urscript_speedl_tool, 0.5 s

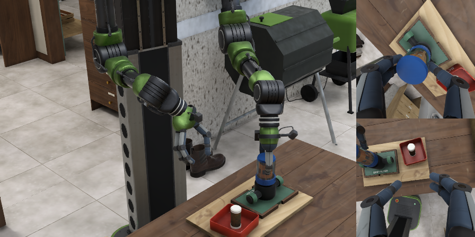R 29 838 1441, 30 89 -34, -75 0 -66, 58, tips 0 -38 146, 12 36 147, -12 37 147. L 242 896 1478, 2 97 24, -6 24 -97, 49, tips 0 32 144, 12 -33 146, -12 -35 147. Base. Camera 1844, -2 44 90, 100 4 0

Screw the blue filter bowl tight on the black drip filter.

speedl(in_tool([0.000, 0.000, 0.000, 0.00, 0.00, 0.00]), a=5) # right
rq_move(137) # right
set_thumb([0.000, 0.000, 0.000]) # right
set_index([0.000, 0.000, 0.000]) # right
set_middle([0.000, 0.000, 0.000]) # right
speedl(in_tool([-0.007, -0.003, 0.003, -0.01, 0.44, 1.78]), a=5) # left
rq_move(185) # left
set_thumb([0.000, 0.000, 0.000]) # left
set_index([0.000, 0.000, 0.000]) # left
set_middle([0.000, 0.000, 0.000]) # left
set_base([0.000, 0.000, 0.000])
